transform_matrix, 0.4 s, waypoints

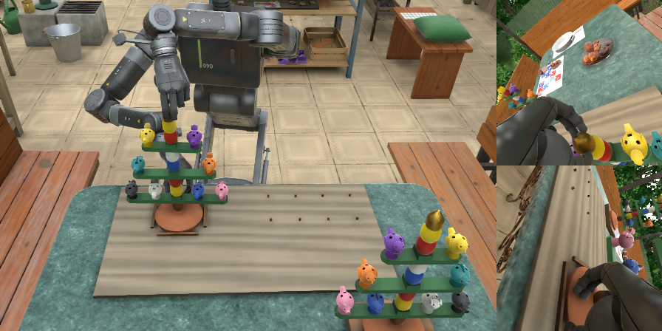R 509 -63 46, 49 -15 -86, 33 94 2, 40, tips 14 19 124, 23 74 125, 6 75 125, -10 40 66, -21 39 60. L 582 -33 384, 0 0 -100, -89 -45 0, 26, tips 15 -25 124, 23 -66 125, 6 -66 124, -10 -40 65, -21 -39 58. Base. Camera 1520 297 999, -77 -10 -63, -14 99 2
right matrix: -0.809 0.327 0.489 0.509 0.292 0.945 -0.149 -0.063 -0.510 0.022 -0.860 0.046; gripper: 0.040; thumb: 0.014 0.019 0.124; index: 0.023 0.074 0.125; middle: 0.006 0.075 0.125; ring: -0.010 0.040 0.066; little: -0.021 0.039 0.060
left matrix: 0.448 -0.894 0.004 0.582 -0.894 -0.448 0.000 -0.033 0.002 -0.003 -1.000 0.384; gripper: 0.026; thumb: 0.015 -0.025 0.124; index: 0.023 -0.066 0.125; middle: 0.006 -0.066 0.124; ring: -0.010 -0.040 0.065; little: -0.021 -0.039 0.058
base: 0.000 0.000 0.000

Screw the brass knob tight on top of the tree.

right matrix: -0.815 0.335 0.473 0.511 0.291 0.942 -0.165 -0.065 -0.501 0.003 -0.865 0.038; gripper: 0.046; index: 0.024 0.074 0.125; middle: 0.007 0.085 0.129; little: -0.021 0.040 0.059
left matrix: 0.255 -0.967 -0.001 0.583 -0.967 -0.255 0.000 -0.033 0.000 0.001 -1.000 0.384; gripper: 0.009; thumb: 0.016 -0.046 0.118; index: 0.022 -0.058 0.122; middle: 0.006 -0.057 0.121; ring: -0.010 -0.040 0.061; little: -0.021 -0.040 0.055
